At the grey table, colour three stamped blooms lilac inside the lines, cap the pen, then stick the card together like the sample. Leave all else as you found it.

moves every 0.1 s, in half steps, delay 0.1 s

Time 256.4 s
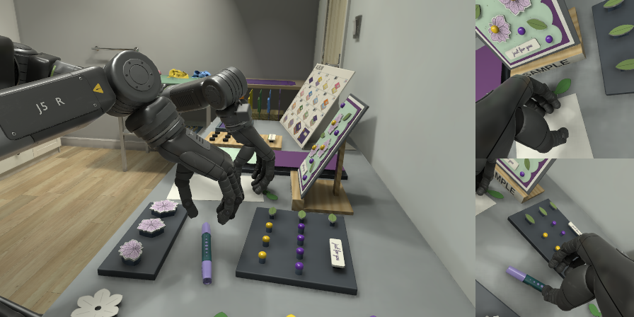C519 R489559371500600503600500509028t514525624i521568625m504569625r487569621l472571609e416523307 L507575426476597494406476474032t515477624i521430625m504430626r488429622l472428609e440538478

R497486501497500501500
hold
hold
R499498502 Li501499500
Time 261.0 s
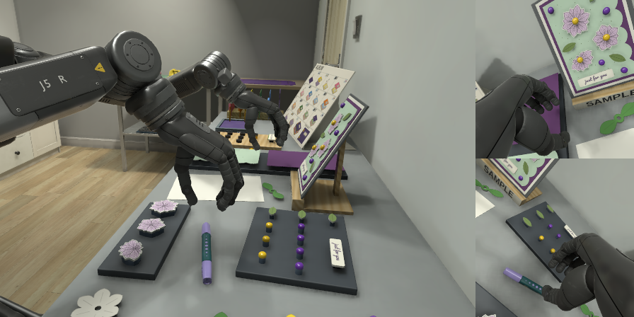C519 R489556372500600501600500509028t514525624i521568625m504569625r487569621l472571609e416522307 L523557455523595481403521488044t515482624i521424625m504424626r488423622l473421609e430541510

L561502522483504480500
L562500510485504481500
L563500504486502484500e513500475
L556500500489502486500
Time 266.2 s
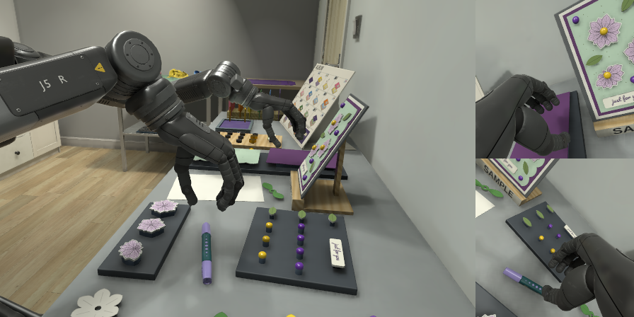C519 R489556372500600501600500509028t514525624i521568625m504569625r487569621l472571609e416522307 L533556460536591481407534487044t515483624i521424625m504424626r488423622l473421609e430542510

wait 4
Rt500496501i500506501m500502500r500499500
Rt500485503i501515503m500512502r501489495l501495499
Rt501473501i502528501m501525502r502474476l504480489
Rt501469498i502528499m502528501r502472455l507469471
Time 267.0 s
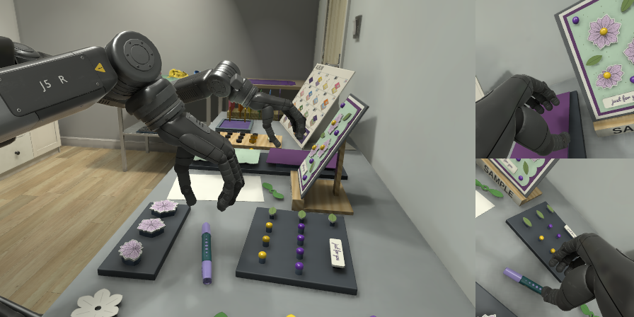C519 R489556372500600501600500509045t514516626i521578627m504575627r488562619l473568609e416522307 L533556460535591481407534487044t515483624i521424625m504424626r488423622l473421609e430541510

Rt501476496i502520497m502527498r502483456l505475457
Ri501512497r501496472
Rm501508498r500501487l501498481
Rr500501495l501500495
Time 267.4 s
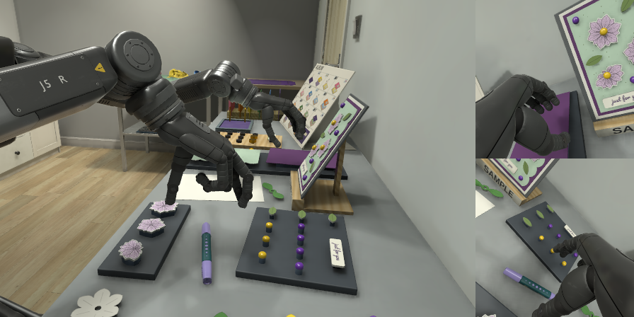C519 R489556372500600501600500509096t515489623i523602625m506605626r490539571l479539566e416522307 L533556460536591481407534487044t515483624i521424625m504424626r488423622l473421609e430541510

Rr500501496l501500498
Rt500509502i500496501m500496500l500501496 L497498501
R495496497499496502500t500515502i500490501m500491500 L494498503501500503500
R492494494500492504500t500516501i500488500m500488500 L491496509503500506500
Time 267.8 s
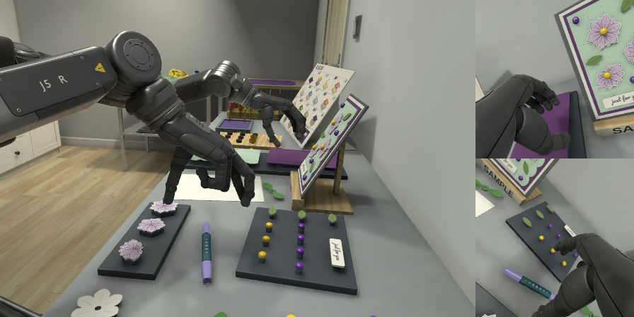C519 R488556371499600501599501510091t515495624i523600626m506602625r490540566l479539560e416522307 L533556460535592481406533487044t515483624i521424625m504424626r488423622l473421609e430541510

R487488486499486506500t500512500m500488500 L484494514508502511500
R480486483497480510500t500510499i500492499m500488500 L478496520510502516500
R473482477498472512500t499512500i500489500m500488500 L471496526513502523500
R470480475496468516500t500508500i500487500m500488500 L468496531516504526500
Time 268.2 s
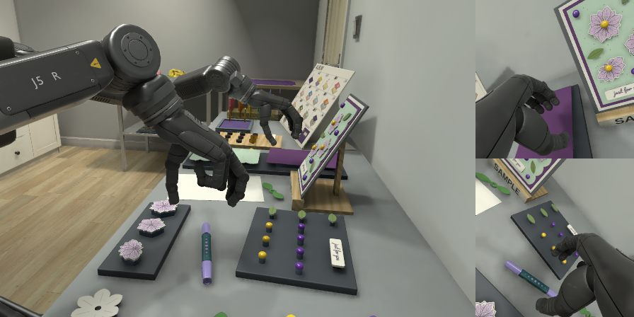C519 R485554369494600499598506521066t515508624i523589625m506589625r490540566l479539560e414521304 L530556463527595485404525490044t515483624i521424625m504424626r488423622l473421609e430538511

R470478471494466517500t500506500i500489500m500489500 L465496533516504526500
R469480473494464517500t500503500i500495500m500495500 L466498532516502526500
R467480472494464517500t500503500i500497500m500497500 L470496527513502523500
R467480472492464516500t500504500i500498500m500498500 L477496522510502519500
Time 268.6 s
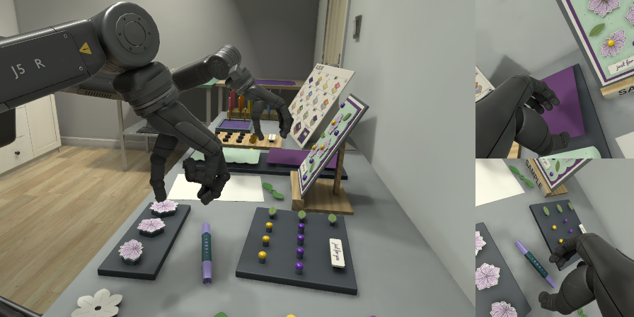C519 R479551363483598492588518543047t515516624i523577625m506578625r490540566l479539560e412519302 L522556470509600496401508493044t515483624i521424625m504424626r488423622l473421609e430534513

R466478474490464515500t500499500i501500500m500499500 L485496515507502513500
R466480474488466514500t500499500 L489498508504502509500
R466480474488466514500t500499500
R468480475488468514500
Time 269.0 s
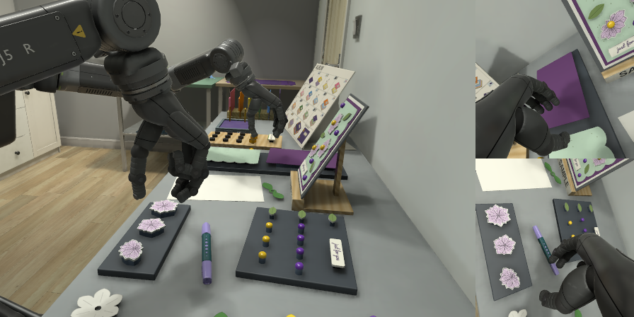C519 R472547357477595480573530562045t515516624i524577625m506576625r490540566l479539560e411516302 L519556473500600500400500495044t515483624i521424625m504424626r488423622l473421609e431532512

R473482479490472511500t500501500i500499500
R479488484491478509500
R485492490495484506500
R489494494496490503500
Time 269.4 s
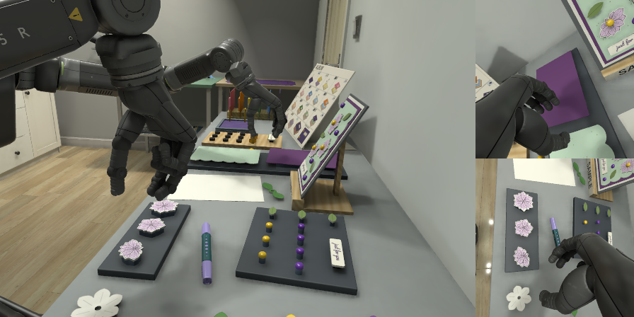C519 R468544352475592470558540571044t515517624i524576625m506576625r490540566l479539560e411515302 L519556473500600500400500495044t515483624i521424625m504424626r488423622l473421609e431532512

hold
R496496498
hold
hold
hold
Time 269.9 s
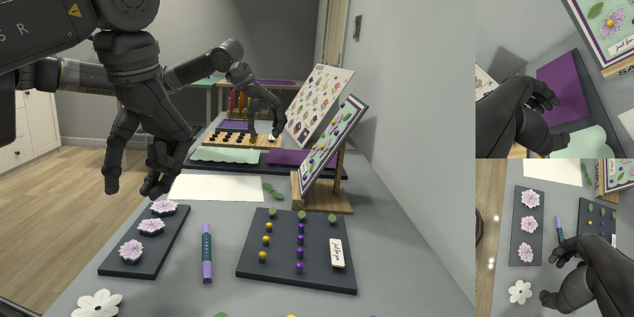C519 R467543351475591468555541573044t515517624i524576625m506576625r490540566l479539560e411514302 L519556473500600500400500495044t515483624i521424625m504424626r488423622l473421609e431532512

B504503504
B512511512
B522521523
L506506510 B532530532
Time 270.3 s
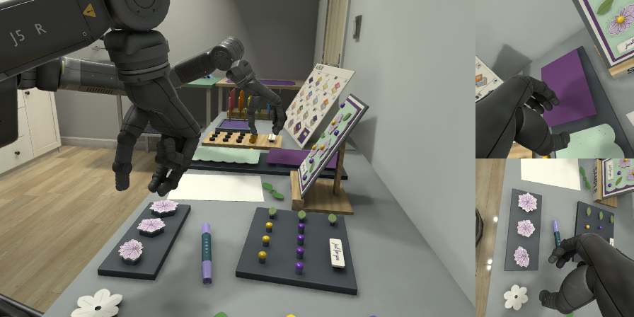C519 R473543359476592468553540575044t515517624i524576625m506576625r490540566l479539560e420514309 L522555482500600501400500492044t515483624i521424625m504424626r488423622l473421609e433532519

B539537539
R502498505 B543541543
B543541544
R493494496500500500500 B541540543
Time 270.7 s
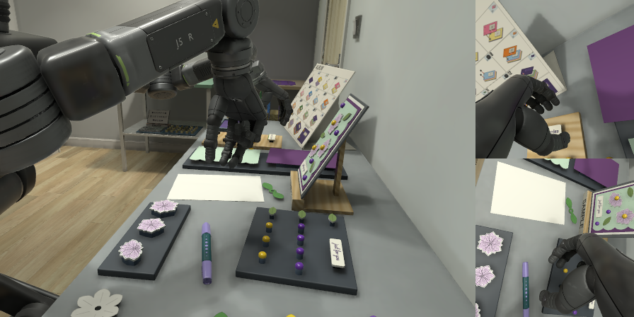C519 R499544394480591464543541581044t515517624i524576625m506576625r490540566l479539560e452514336 L532557522500600500402500479044t515483624i521424625m504424626r488423622l473421609e438532546

B536535538
B529528531
B520519521
B510509510
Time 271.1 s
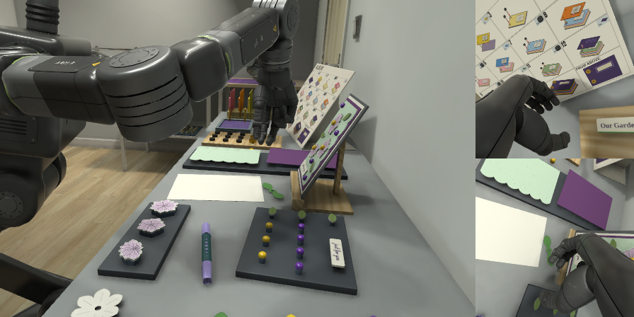C519 R515543421483591462535541584044t515517624i524576625m506576625r490540566l479539560e473514358 L534557553500600500405500470044t515483624i521424625m504424626r488423622l473421609e438532567

hold
B500500500
B501501501
B503502503
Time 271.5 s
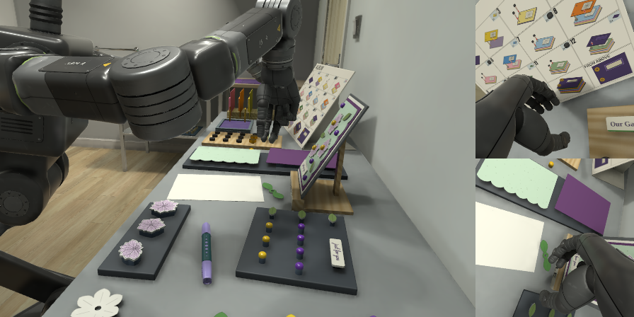C519 R515543421484591463534541585044t515517624i524576625m506576625r490540566l479539560e474514359 L534555553500600500405500469044t515483624i521424625m504424626r488423622l473421609e439532568

B504503504
B505504504
B505504504
B505505505
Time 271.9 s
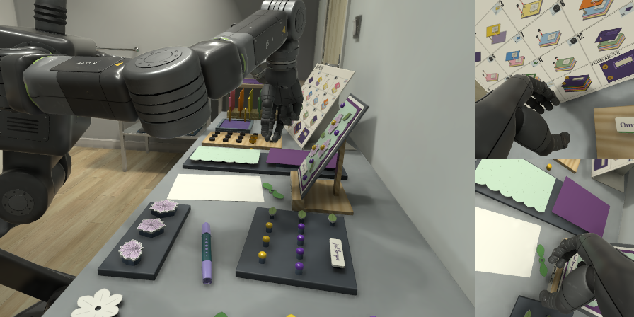C519 R517544426484591462533541585044t515517624i524576625m506576625r490540566l479539560e477514363 L535556557500600500405500468044t515483624i521424625m504424626r488423622l473421609e439532570

B505505506
R497498501 B506506506
B507506507
B507506507
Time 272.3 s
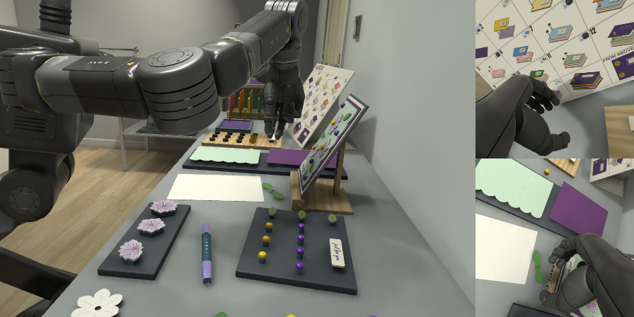C519 R520543431485591462532541586044t515517624i524576625m506576625r490540566l479539560e481514367 L535556563500600500406500466044t515483624i521424625m504424626r488423622l473421609e439532574

B507506507
B508507507
B508507508
B508507508
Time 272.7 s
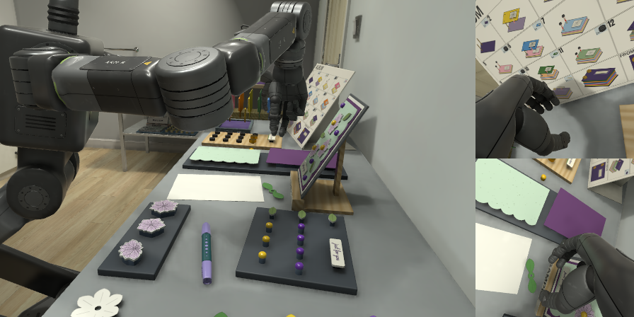C519 R523543438486591462530541586044t515517624i524576625m506576625r490540566l479539560e485514373 L535556570500600500407500464044t515483624i521424625m504424626r488423622l473421609e439532579

B508507508
B508507508
B508507508
B507507508
